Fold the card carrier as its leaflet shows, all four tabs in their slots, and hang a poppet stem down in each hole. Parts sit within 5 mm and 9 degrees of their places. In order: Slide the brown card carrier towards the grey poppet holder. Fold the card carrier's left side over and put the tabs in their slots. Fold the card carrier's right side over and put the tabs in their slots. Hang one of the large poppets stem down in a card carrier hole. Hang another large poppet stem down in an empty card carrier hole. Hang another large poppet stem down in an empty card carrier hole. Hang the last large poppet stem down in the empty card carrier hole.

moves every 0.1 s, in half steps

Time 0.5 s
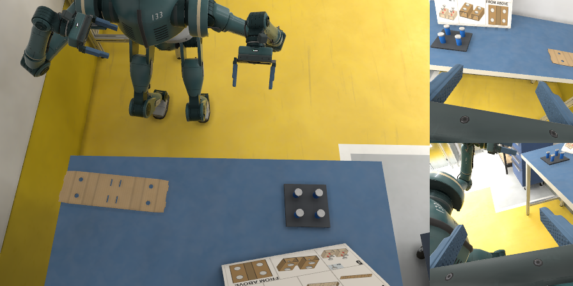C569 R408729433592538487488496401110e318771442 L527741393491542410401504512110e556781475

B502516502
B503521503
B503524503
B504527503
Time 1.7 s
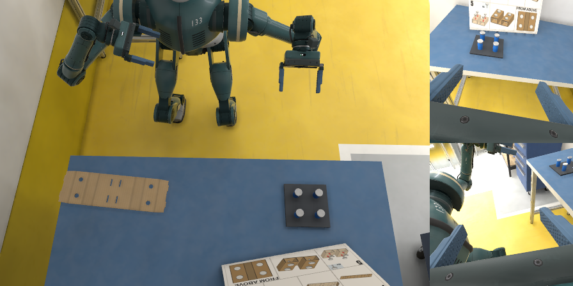C569 R446729425592538490491496400110e357771430 L566741389494542409400504508110e594781472

B506540505
B505539506
B505538506
B505537505
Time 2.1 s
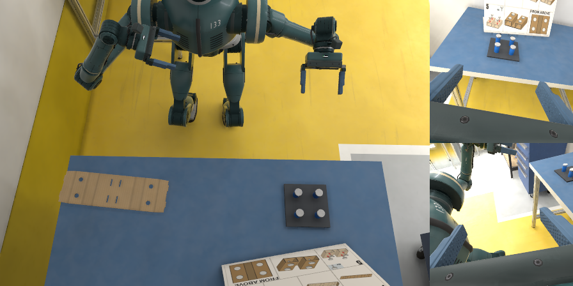C569 R466729421592538492493496400110e374771425 L586741387496542409400504507110e611781471

B505535504
B504532504
B504530504
B504527504
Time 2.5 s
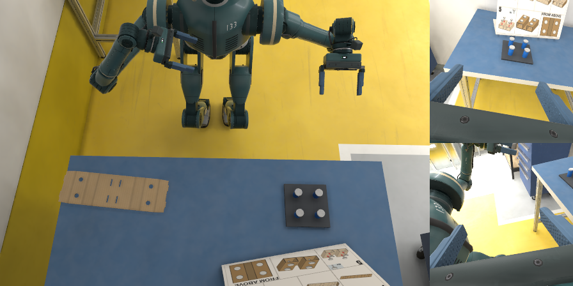C569 R480729418592538493494496400110e389771422 L601741386497542409400504505110e625781470

B503523503
B503519502
B502516502
B502512502
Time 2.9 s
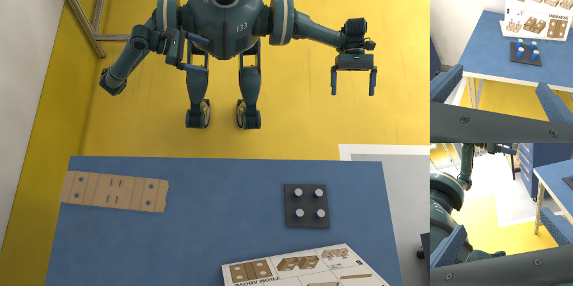C569 R489729416592538494495496400110e398771419 L610741385497542409400504505110e633781469

B501508501
hold
hold
hold
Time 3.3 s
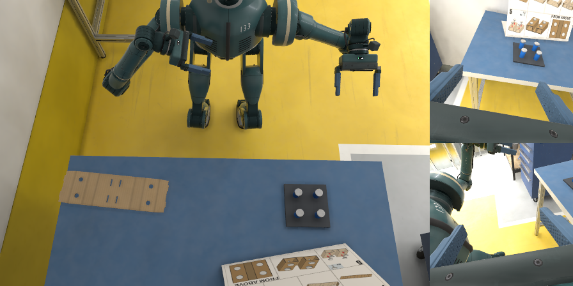C569 R492729416592538494495496400110e400771419 L613741385497542409400504505110e636781469

hold
hold
hold
R500492500e500492500 L500492500e500492500
R500476500e500476500 L500476500e500476500
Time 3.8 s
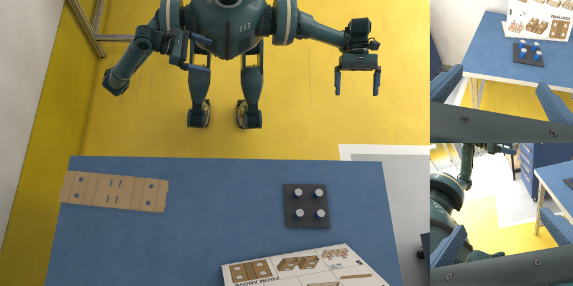C569 R492728416592538494495496400110e400771419 L613739385498542409400504505110e636781469

R500460500e500460500 L500460500e500460500
R500452500e501452498 L500452500e500452500
R500452500e500452500 L500452500e500452500
R500462500e499460502 L500462500e497462501
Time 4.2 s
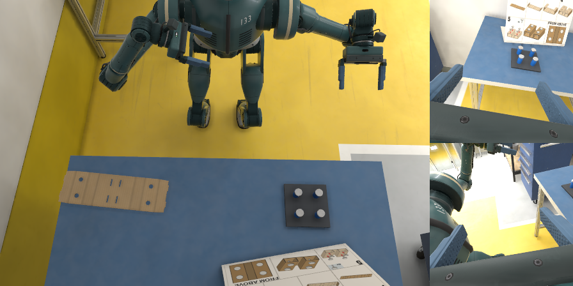C569 R492718416592538494495496400110e400761419 L613730385498542409400504505110e636771469

R500478500e499476502 L500476500e497478501
hold
L500500500
hold
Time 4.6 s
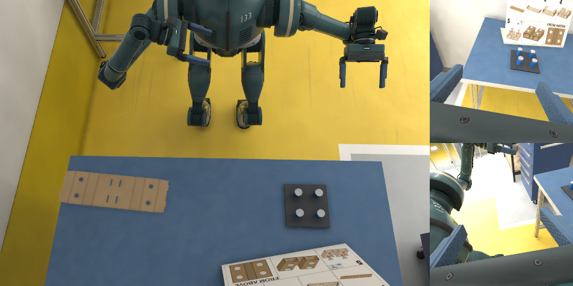C569 R492716416592538494495496400110e400759419 L613728385498542409400504505110e635769469

hold
R496502494506508507500 L498500499501500503500
R492504483512518512497 L498502499503500503497
R484510468520530523500 L496504498504498506500
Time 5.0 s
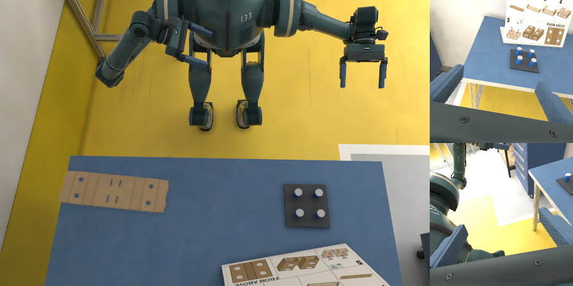C569 R491717414589544489487501401107e398755419 L612728385497543410400502504107e636768469

R475516458527540528500 L495504497506498507500
R469518453530548531500 L493504497505498509500
R466520449529554529496 L495504497505498509497
R463522446525556527500 L495506497505498509500
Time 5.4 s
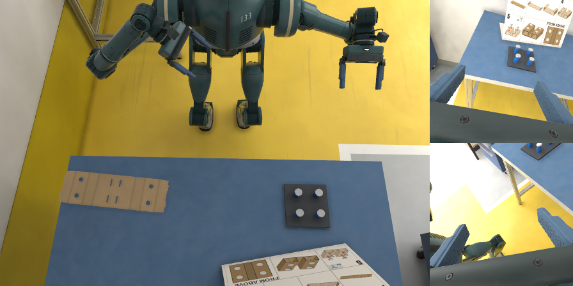C569 R485720405573563474457513411103e395743420 L611729384496545411400497503104e636767469

R459526441522558523500 L495506497507498510500
R451530438519560522500 L492504498507498510500
R447534434516562518497 L492504498507498510497
R439538428510564518500 L493506497505498509500
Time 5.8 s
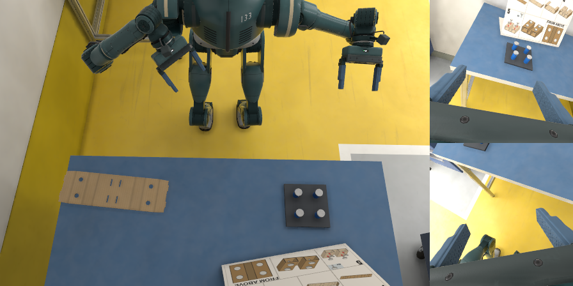C569 R474727390544578456418515445100e394735421 L610730384494549413401489501101e637765468

R429542424503564517500e482482520 L495506497505498509500
R419544423497560516500e477490527 L495506497505498509500
R412546424492552516496e477504527 L492504498507498510497
R406548426492544516500e480516524 L493504497507498510500
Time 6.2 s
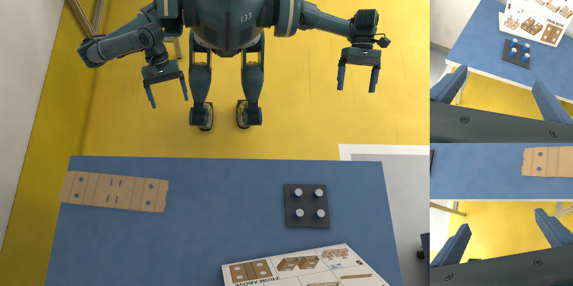C569 R457737374514580442402504482096e390734425 L608731383492552415402482499098e638763468

R405550430492538516500e479516528 L493504497506500507500
R404548436492530516500e475522530 L495506497505500509500
R405546439492522516500e476522533 L495506497507498510500
R403548442494516513500 L493504497507498510500
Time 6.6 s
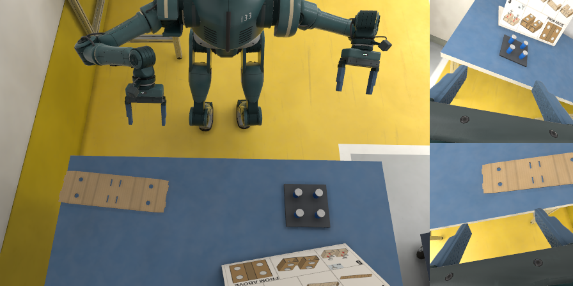C569 R439745363495578438400494501096e385738431 L607732383489554417403477497098e638761468

R402548444496514509500 L492504498505498509500
R404548445497510503500 L492506498505498509500
R406546446496506498500 L495506497505498509500
R409544449495502491500 L495504497506498507500
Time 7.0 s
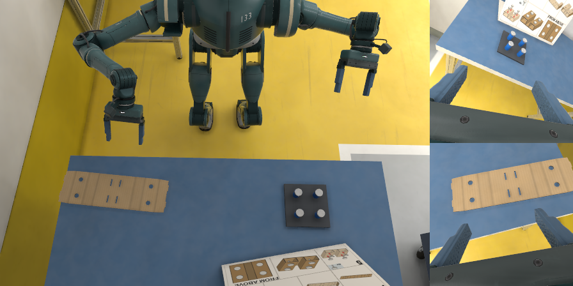C569 R417756350487577437401492510096e381742439 L606734382487557419405470495098e639760467

R416540453494500489500 L495504497506498507500
R435530464494498489500 L495504497504498506500
R458520476495498491500 L496502498502500505500
R481508489 L497500501501500503500
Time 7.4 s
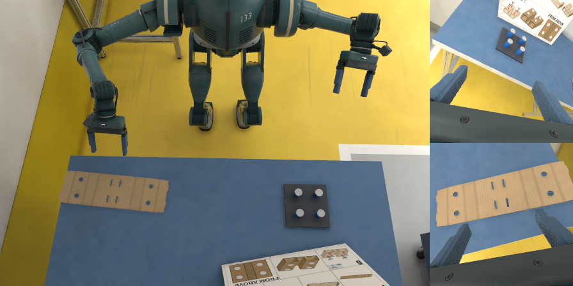C569 R405762343493575435400499509096e379744444 L604734382485559420406466493098e639759467

R495504496499500497500
R501500498 L500500500
hold
R501500498 L500500500502500501494
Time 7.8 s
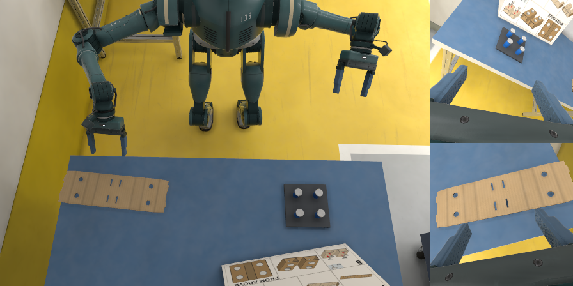C569 R405762343494575435400500510096e379744444 L604734382485559420406466493098e639759467

R498508486 L495504497506498507500
R495516467 L487510494510496518493
R490528445 L477516492517492530500
R485536432497500501500 L469522490524490539496
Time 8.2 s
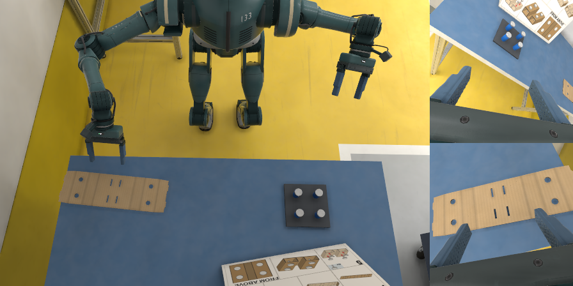C569 R403766335494575435400500509096e381745440 L601736380479563425413454486084e640756467

R483542426 L463522490526488545500
R486544425497500501500 L461524489527488547496
R486546425497502501500 L461522489527486547500
R485550427496502500500 L461522489527486547496
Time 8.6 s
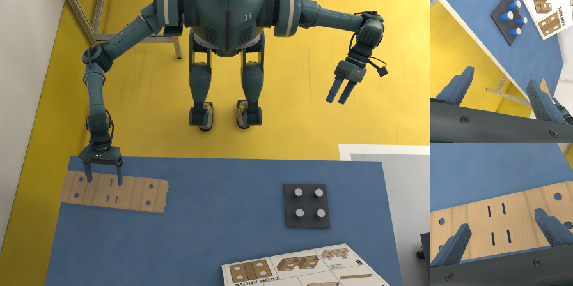C569 R400775319493574433401500510096e388749429 L593741378463567435435432467076e641751466

R486552434 L461520489525486547500
R486554443 L463520490523486546496
R491552456497500501500 L463520490523484546500e501492503
R494548471e521510483 L463520490525484547496
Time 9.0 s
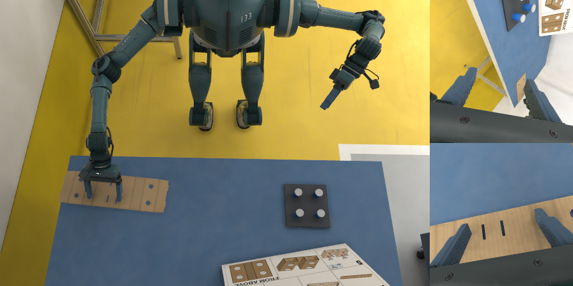C569 R398786308494573432400500510096e396753421 L585746376448563441464422449068e641750466

R496536485 L463518490525484547500
R498520495497502501500 L464518488523482546496
R508516502 L464520488523482546500
R517516506503500499497 L464520488522482548496
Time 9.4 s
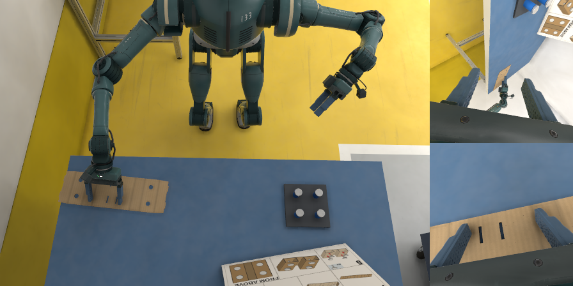C569 R398788307492571431401499511096e397753420 L578749373436553444497426433060e641750467

R536516512 L466518487522482548500
R554516516 L468518488522484548496
R566516519505498498500 L468518488523484546500
R574516521 L470518488522484548496
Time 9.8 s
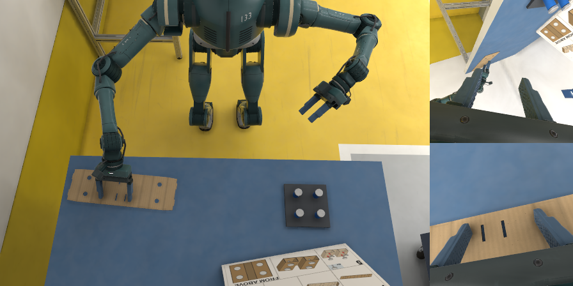C569 R406788310492572431401499511093e396754421 L572753371428540443526440425056e640755467

R578516523 L472516489522484548500
R580516523505498498500 L472518489522484548496
R581516524 L474518490520484547500
R580516523505498498500 L474518490520484547496
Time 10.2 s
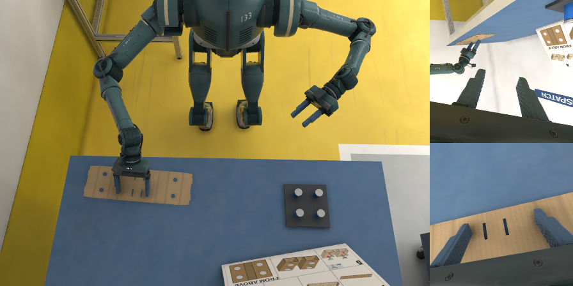C569 R423788315493572431400499510093e397756421 L566757369424522439554469422044e638762469

R580516523 L476516491520484547500
R580516523505496498500 L477516492519484549496
R581516524507496499500 L479516493519486549500
R579516525 L479516493519486549496
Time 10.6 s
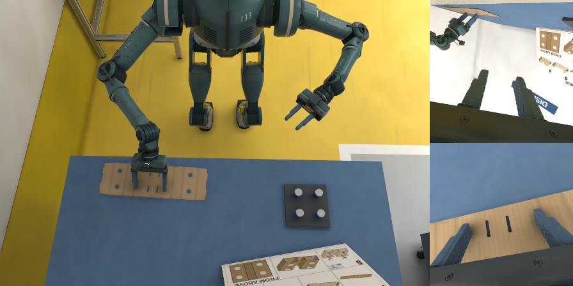C569 R438788319494573432400499508093e400757418 L561761367427505432568502427036e635770470

R579514525505498498500 L480516491519486549500
R580516523 L481518493519484549496
R581516524 L481516493519484550500
R581516524505498498500 L483516494519484550500
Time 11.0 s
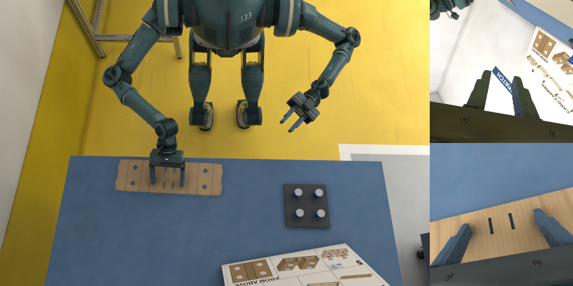C569 R453788323494574433400499508093e405759415 L557764366436489424569536437032e631778472

R579514525507498499500 L484518492518484548500
R579516525 L485518495518484548500
R579514525 L485520495518484548500
R579516525505496498500e540502479 L485520495519482549500e461544504
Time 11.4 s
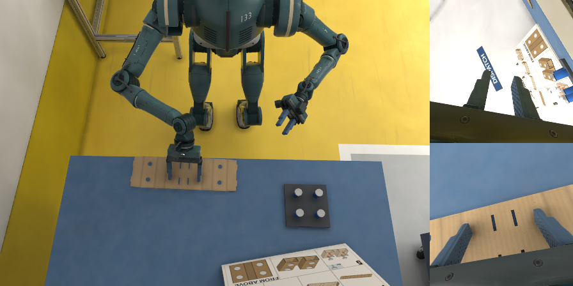C569 R469788328495575434400500507093e412760410 L554768365451480415558566452032e623789473

R581516526 L485522495520480547500e463538499
R581514524 L486522496520480547500e456542500
R581516526505498498500 L486524496523480546500e447548500
R581516526 L487526494523480546500e443546500
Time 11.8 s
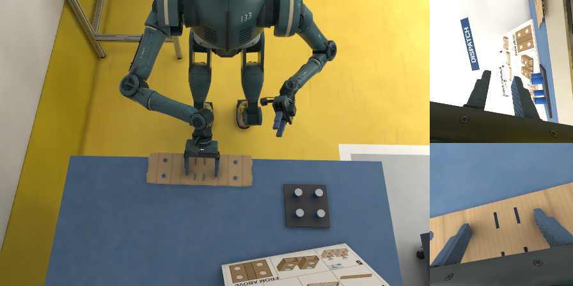C569 R482788332495575434400499506093e421760406 L551772365469480407540586468032e613798473

R579514525505498498500 L486526496524478544500e439544498
R581516524 L488526497525478542500e433544498
R579516525505498498500 L488524497525480540500e429540496
R579516525505498498500 L488524497525480538500e431534497
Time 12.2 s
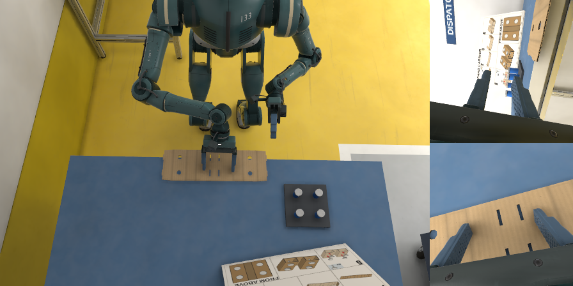C569 R499788337496576435400499506093e432760402 L548778364491492401512599491032e600807473

R571516522 L490520498520484529500e444524496
R563514520505496498500 L494514499514490517500e464516497
R547514517 L498508499507496508500
R532516512
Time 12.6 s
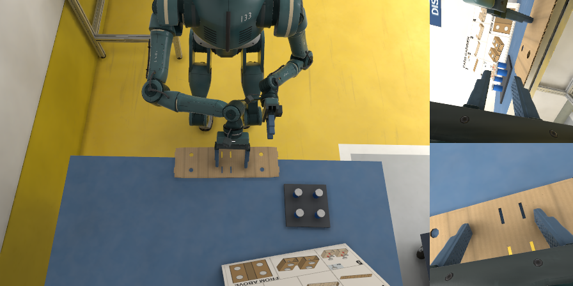C569 R510788340497577436400499504093e442760400 L546781364498500400500600500032e591810473

R517514506503500499500
hold
L501500498
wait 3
L502502496
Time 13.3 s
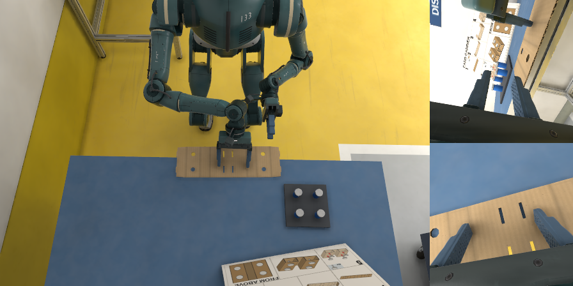C569 R511788340497577436400500504093e443760400 L546781364498500400500600500032e591810472

hold
hold
hold
R504504502 L505512498
R501494503503498499477 L510522498
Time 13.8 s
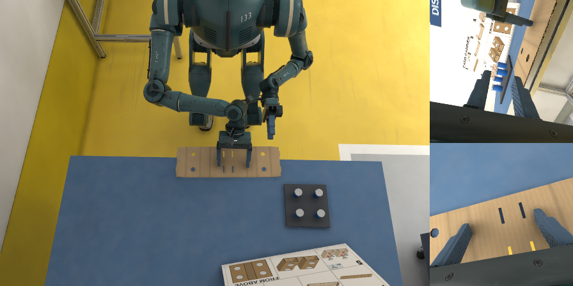C569 R511788340497577436400500504093e443760400 L547781364498500400500600500032e591810473

R488484501503488499500 L512532497500498500500
R471478500501478498460 L511534494
R460482497501470498468 L511534490
R460488497500468500460 L512534483
